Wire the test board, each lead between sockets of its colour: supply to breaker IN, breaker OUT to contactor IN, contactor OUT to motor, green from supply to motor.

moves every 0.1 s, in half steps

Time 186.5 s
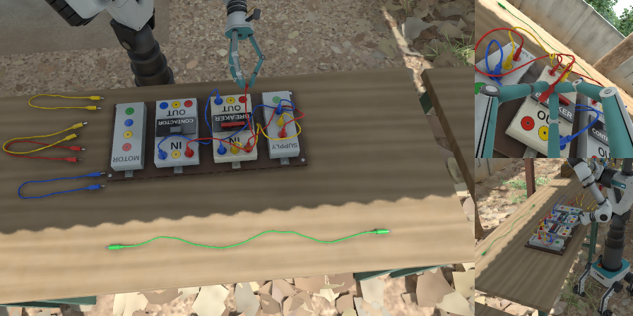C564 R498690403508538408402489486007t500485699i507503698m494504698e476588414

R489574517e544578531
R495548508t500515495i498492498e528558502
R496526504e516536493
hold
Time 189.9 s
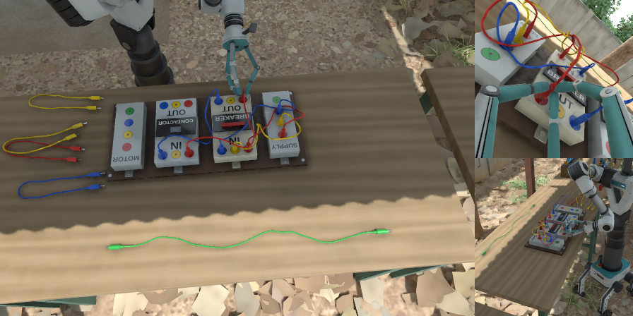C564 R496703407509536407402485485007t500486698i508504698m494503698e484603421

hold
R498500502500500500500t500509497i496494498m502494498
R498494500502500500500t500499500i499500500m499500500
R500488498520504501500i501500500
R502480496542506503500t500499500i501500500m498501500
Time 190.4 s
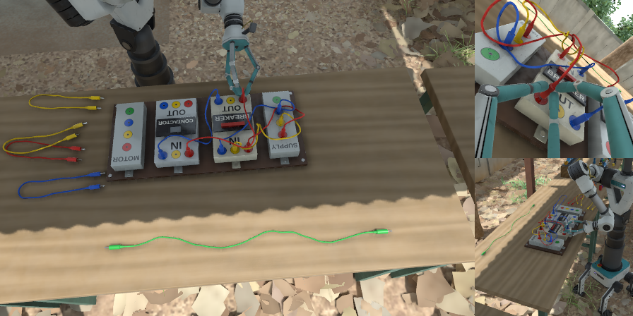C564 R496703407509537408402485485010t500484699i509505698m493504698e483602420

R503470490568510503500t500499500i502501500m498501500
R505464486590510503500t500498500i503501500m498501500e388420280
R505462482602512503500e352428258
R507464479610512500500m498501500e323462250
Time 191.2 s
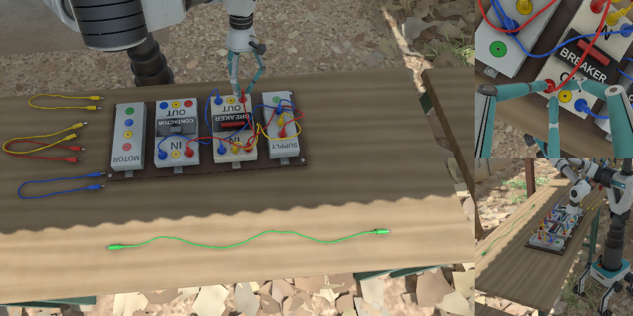C564 R496700406500596472401496488020t500482699i514508699m486508699e441593358

R503494490548506498500t500503501i497499501m503498501
R502496496528504500500
Rt500501500i499500500m501500500
Rt500506498i493496497m507496497
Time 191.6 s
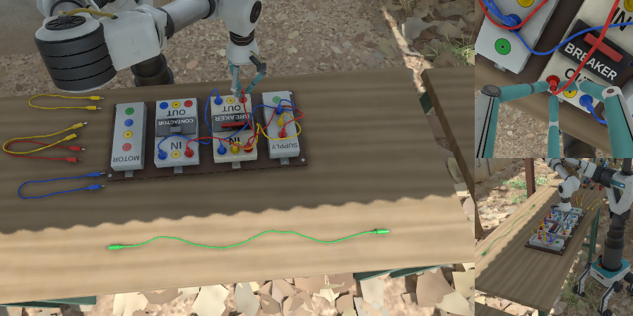C564 R497699405500600500400500491016t500485700i512507700m488507700e431599349

R498498504500500500500t500504500i496498500m504498500
Rt500504500
Rt500499500i500500501m499500500
Rt500507497i491495496m509495496
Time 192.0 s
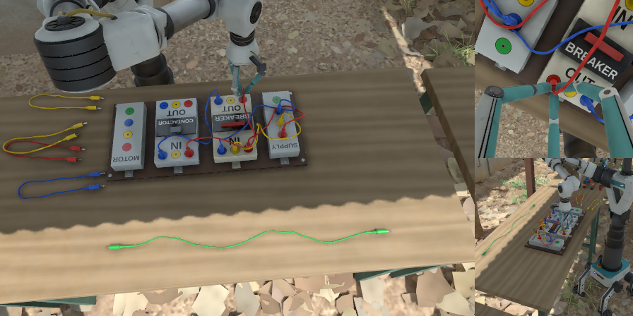C564 R497699406500600500400500491007t500489699i508505700m492505699e431599349

R500502502t500513495i483490492m516491493
R500506502t500516495i480488491m519489492
R498514502t500511497i486491494m514492495
R494524502m513493495
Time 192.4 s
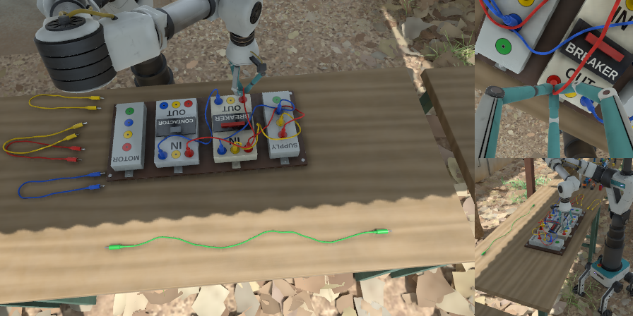C564 R497700406500600500400500491001t500492698i506504698m495503698e431600349

R492532501t500512496i484490493m515491494
R490536501500500502500t500514495i482489492m517490493e504516496
R492532501m517490492
Ri482489492
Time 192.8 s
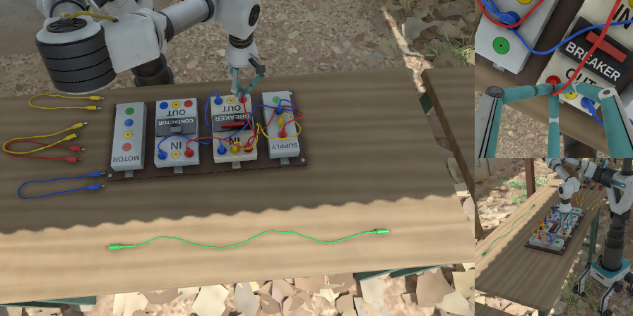C564 R497702406501600500400501491001t500492698i506503698m496502697e431601348

hold
hold
R498510498
R498492500t500512496i484492494m512493496
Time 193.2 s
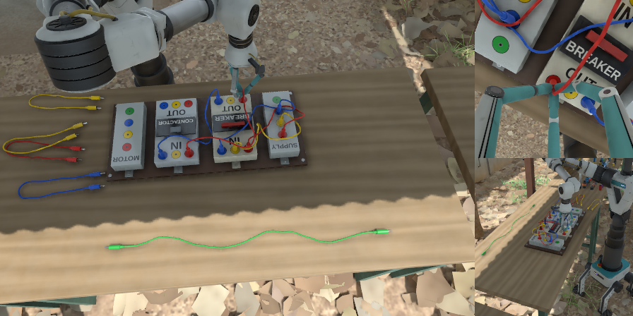C564 R496702406501600500400501491001t500491698i507503698m497502696e431601348

R498468502t500501499i496499498m500500501
R498442502500500500500t500492501i507504501m490506503e482476503
R498410504t500490501i511505501m487507502e472460506
R498388504t500491501i512506502m488507502e467452508
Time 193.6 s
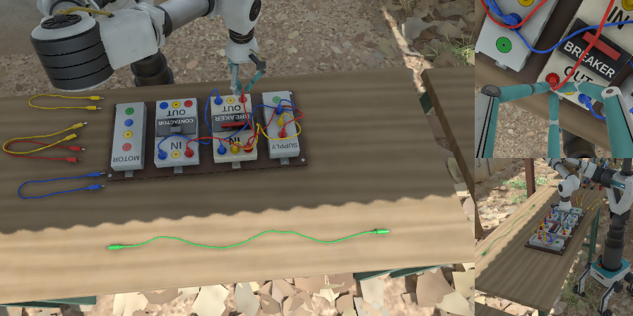C564 R496698406500600500400500491010t500487699i509505698m492505698e429598349

R498388506t500496500i505503501m495503501e469454510
R498398504e473460510
R498426504498500500500t500501500e480474505
Re488486503
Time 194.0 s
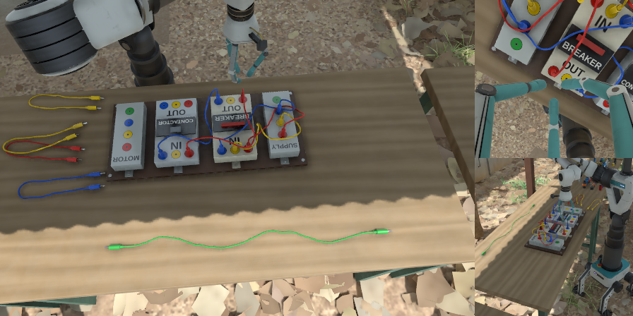C564 R497682406501600500400501491026t500480699i517510699m483510700e425591351

hold
hold
R500496502500500500500
hold
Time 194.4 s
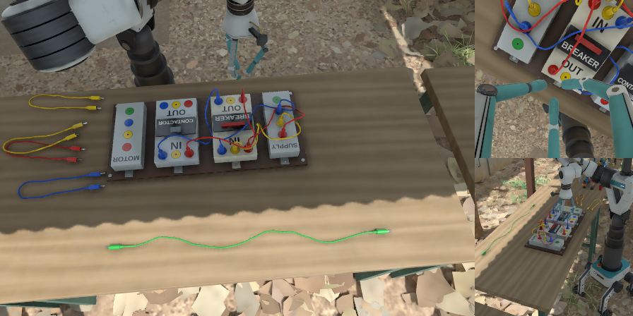C564 R496678406501600499400501491025t500481699i517510699m483510700e425590351

hold
B497501494
B492502484
B485505471
B479507459
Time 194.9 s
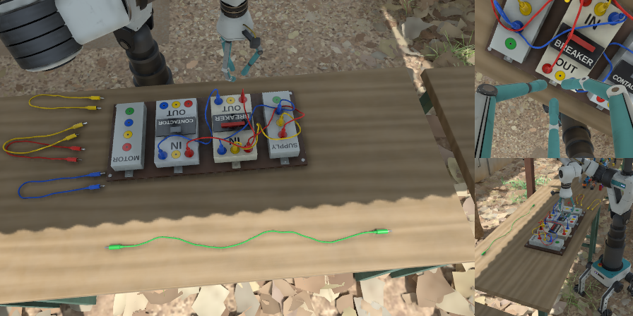C564 R493678404501600499400501494025t500481699i517510699m483510700e417590352

B474509449
B470511440
B466513432
B463514425
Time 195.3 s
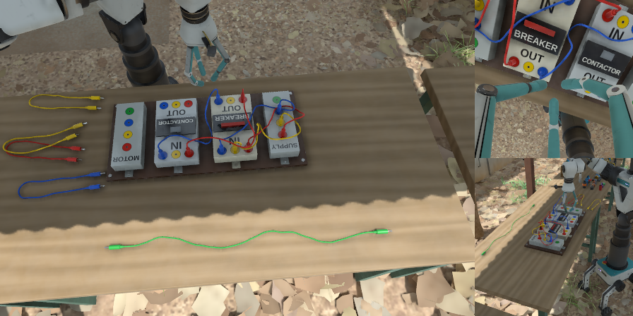C564 R468678400501600499401501512025t500481699i517510699m483510700e387590362

B460515421
B459515418
B459515418
B460515419
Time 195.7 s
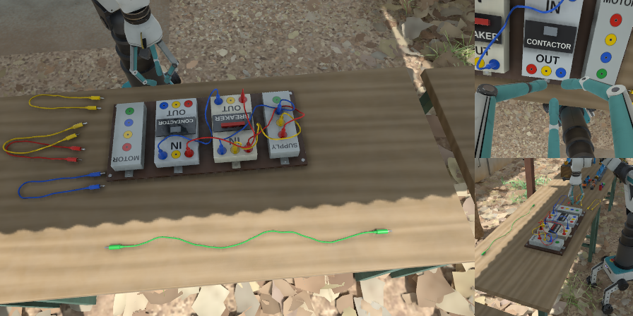C564 R436678401501600499406501534025t500481699i517510699m483510700e349590382

B461515422
B464514427
B468512435
B472510443
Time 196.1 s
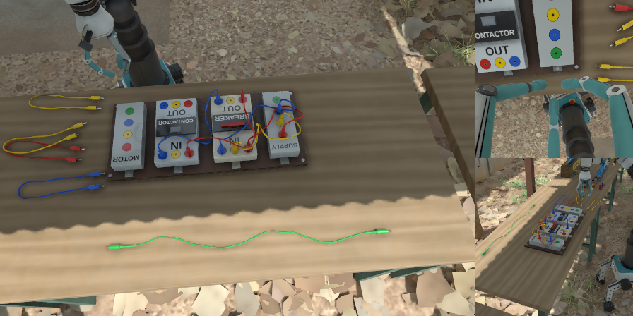C564 R409678409501600499416501553025t500481699i517510699m483510700e319590408

B476508453
B481506463
B488504475
B494502488
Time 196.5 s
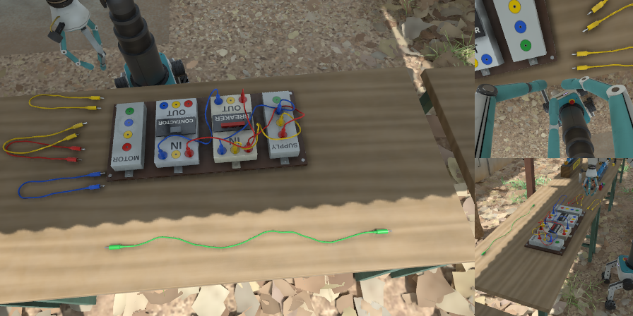C564 R395678414500600499422501562025t500481699i517510699m483510700e305590425

hold
hold
hold
hold
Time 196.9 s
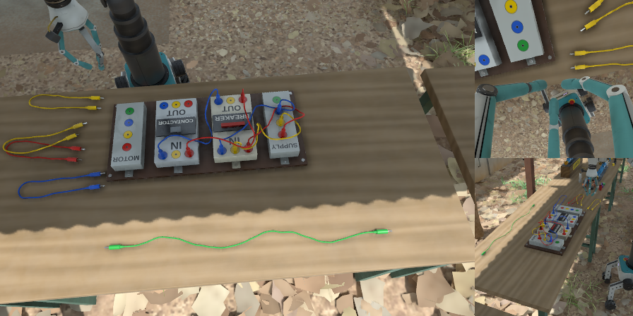C564 R394678415500600499422501563025t500481699i517510699m483510700e304590426

R480508479500504500500
R458518453500510500500
R428532421500518500500e436544505
R408540400500526500500e424550510
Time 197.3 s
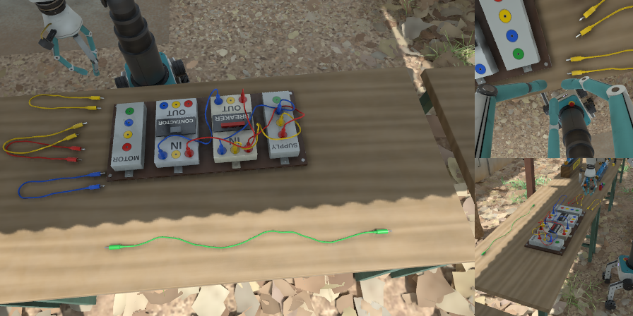C564 R389680409500600499425501566025t500481699i517510699m483510700e300593426

R397548387500532500500e427552511
R393554382500538500500
R395564383500538500500
R402574389500536502500
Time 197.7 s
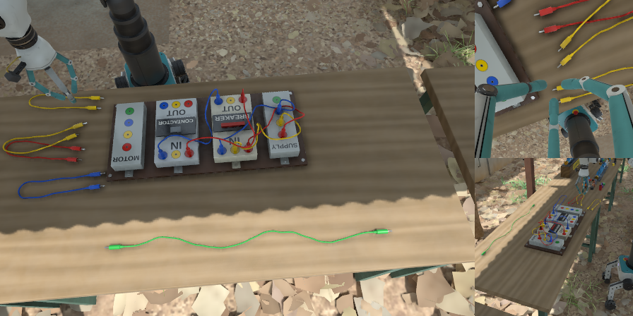C564 R375687394501600500436501577025t500481699i517510699m483510700e289601427

R417586410500530502500e470556496
R437594430498524502500e481548493
R456590453498516502500e489538493
R472576468
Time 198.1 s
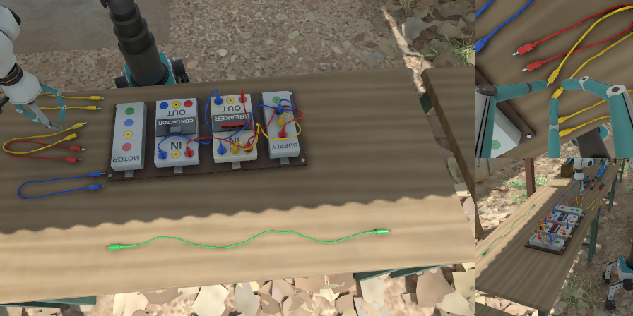C564 R362700380500600501449499586025t500481699i517510699m483510700e286609427

R483550481498504500500
R491528493
hold
hold
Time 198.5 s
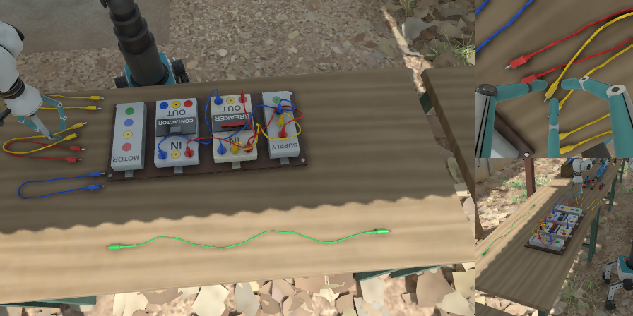C564 R359709377500600500451500587025t500481699i517510699m483510700e285612426

hold
hold
R505520516500494500500e494526496
R508542529500488500500e490542495
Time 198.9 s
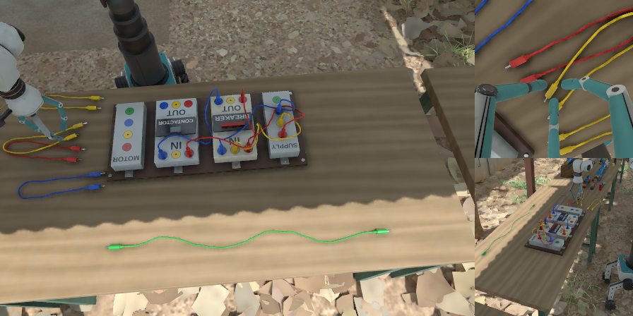C564 R359710377500600500450500587025t500481699i517510699m483510700e285612426

R508560531
R508560525500492500500
R505552516
R503540510
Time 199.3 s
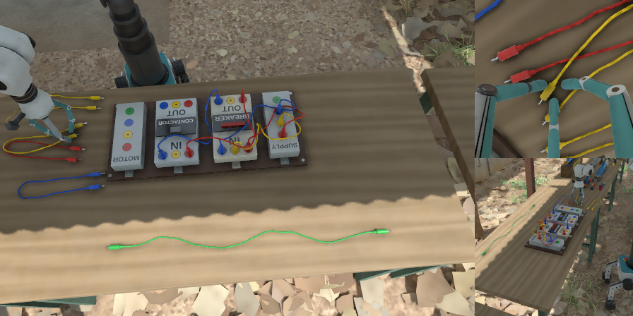C564 R360719381500600500447500585025t500481699i517510699m483510700e284618425

R502526504498498500500
R500512504
Rt500504500i496498500m504498500
hold
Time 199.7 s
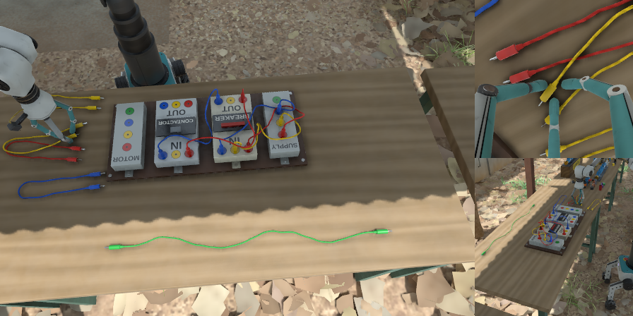C564 R361720381500600499446501584023t500483699i516509699m485510699e285619424

Rt500504500
Rt500504500i497498500m503497500
Ri497498501m503497501
Rt500504501
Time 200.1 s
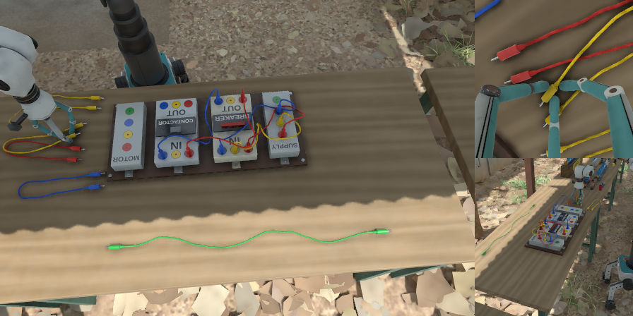C564 R361720381500600499446501584017t500486699i513508699m488508699e284620424

Rt500505500i497498500m503497500
Rt500500499i496497500m499500500
Rt500499499i496497500m499500500
Rt500503499i498498499m502498499
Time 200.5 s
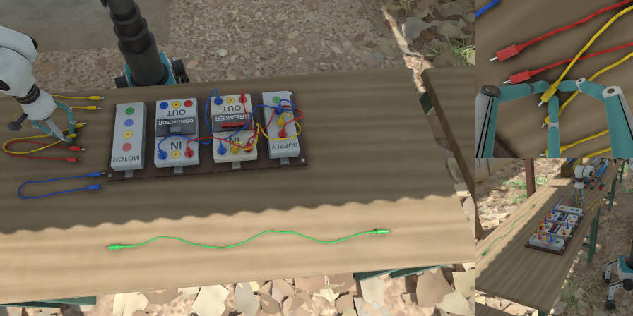C564 R361720381500600499446501584015t500485699i512507699m488506699e284620424

Rt500510497i492496497m510495497
Rt500516495i485492494m517492494
Rt500517495i484490494m518489493
Ri487489494m512489494
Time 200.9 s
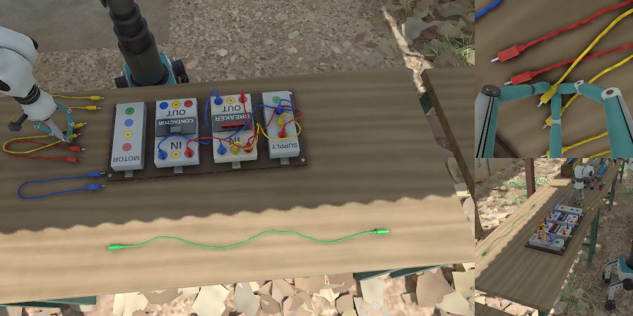C564 R361720380500600499446501584008t500487698i507507698m495507697e284620424

Rm508489496
Rm507488496
hold
Ri489488494m507487495
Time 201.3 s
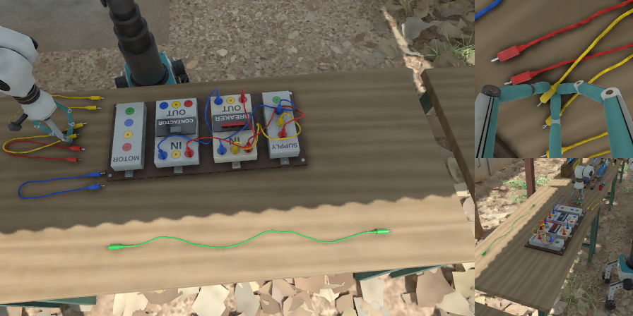C564 R361720380501600498446502584007t500487698i507506698m495506698e284620425

hold
R498492506i490488495
R502460502500500500500
R514424497500510496500e499472508
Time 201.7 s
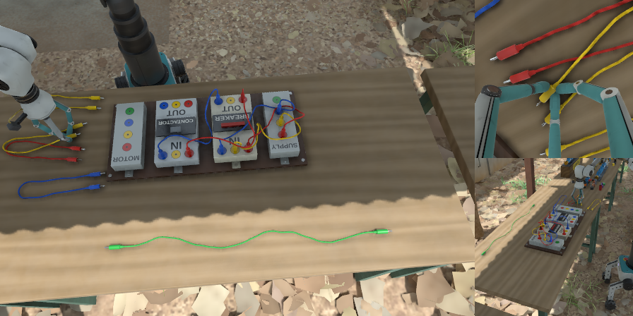C564 R361719380500600499446501584007t500486699i507505698m495505697e284619425

R533390492499530488500t500514495i494490496m504489497e497460512
R549378490505554482500t500512496i498491498m500491498
R559380490510574475500
R565390487516588471500t500514496
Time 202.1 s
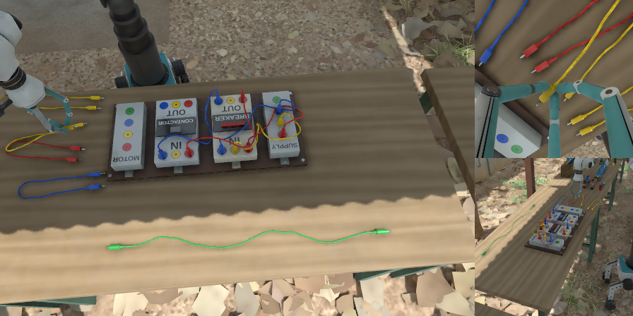C564 R368701378510600499471503596008t500486699i508505698m494505697e284613426

R573404487520596466500e504478504
R579420484526600466500e510482499
R583436482532602466500e512486497
R587452482538602465500e514496493
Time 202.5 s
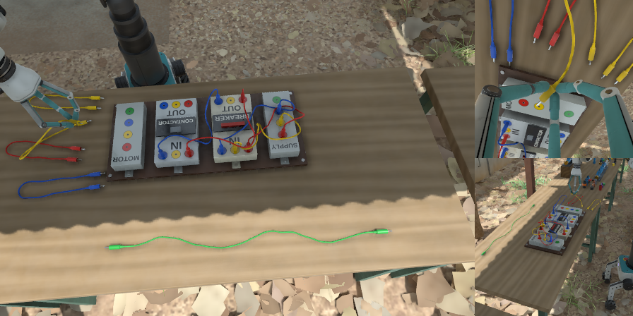C564 R381689376528596502522491597008t500486700i508505698m494505697e285610427

R589464479542602465500t500515495m500491499e517502489
R589474479546600467500e521502486
R589482481552598466500t500516494i496490497m502490498e521508484
R587490482556596468500t500518493i494488496m504488496e523512482
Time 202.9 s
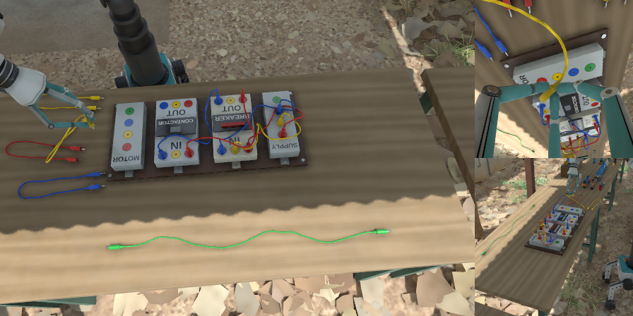C564 R396685372547588505563463568008t500486699i508505698m494505698e289609425

R587492482560594468500i493487495m505487496e523514482
R587496482566590469500e530516478
R589498481570586469500m504487496e534518475
R591498479574584471500t500516495i496489497m501489498e536522475
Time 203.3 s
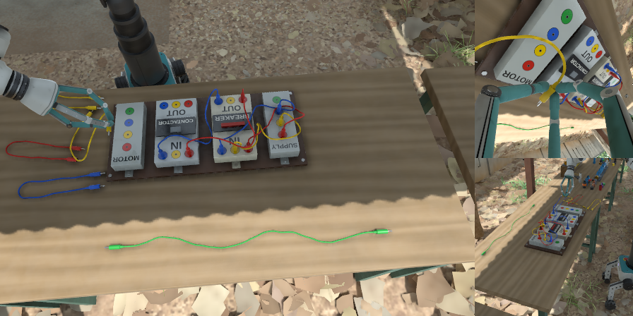C564 R408684369562578506576439523007t500486699i508504698m494504697e293611422

R591498479578580470500t500517494i494488496m503488497e538526475
R593498481582576472500t500518494i493487496m504487497e542534469
R597498481586570472500t500518493m503487496e538560469
R601500479588566473500e540582467
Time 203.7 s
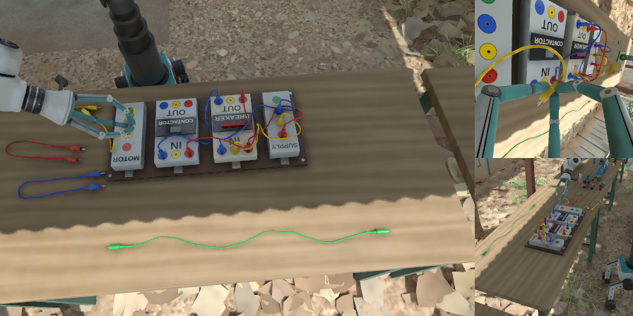C564 R425683365578563508560431459007t500486699i507504698m494504698e299615417

R605502480590562473500e544608465
R609510478590556473500e554618466
R613522478590552475500e564630469
R601542479584544476500e565632477
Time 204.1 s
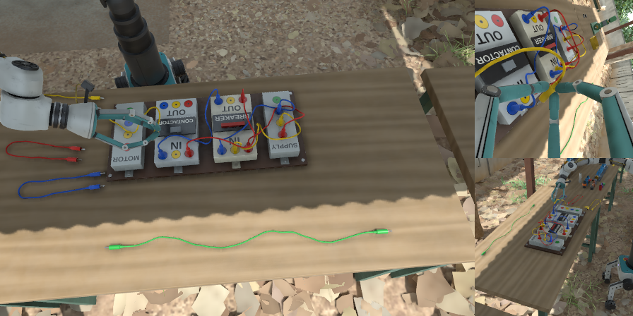C564 R440683362587549510536451421007t500486699i507504698m494504697e307630412

R577568484573536481500e553634488
R548582492555524484500e540620497
R524580498t500517494i496490497m501490498e524594504
R510562501516508495500t500514495i498492498m499492499e514564505
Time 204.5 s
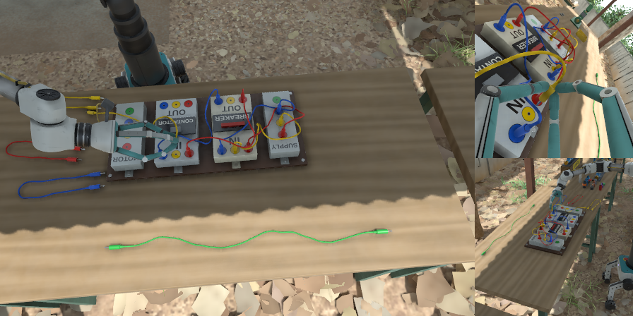C564 R450695359593536510519479404007t500486699i507504698m494504698e314648410

R504536504
Rm500492499
Rt500513496i491495496m508495496
R500500502498500500500
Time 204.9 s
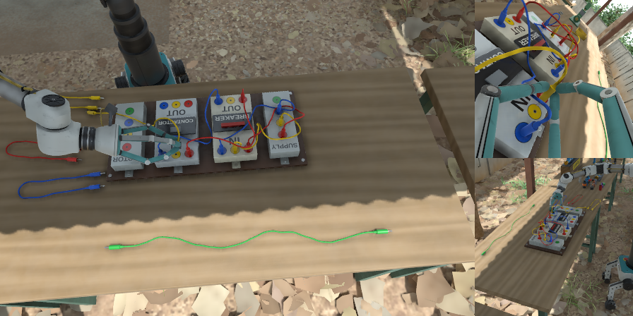C564 R451698359593536510518480404008t500486699i507505698m494505698e315652411

hold
hold
hold
R502502498
R504506494500498500500
